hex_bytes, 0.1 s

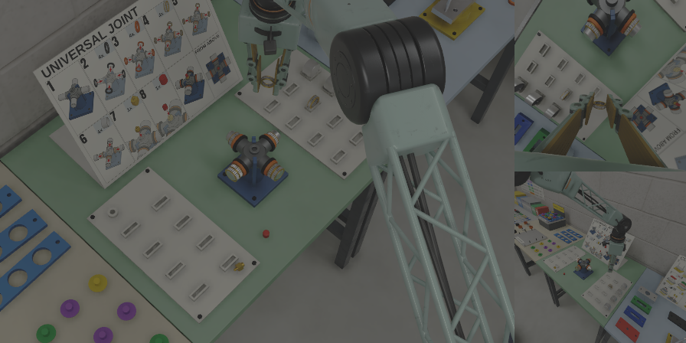R 63 1269 993, 0 100 1, -98 0 18, 31. Base. Camera 1359, 3 86 51, 100 -3 0

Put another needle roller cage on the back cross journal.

8878577F07FD7FF9D9DF4800800800
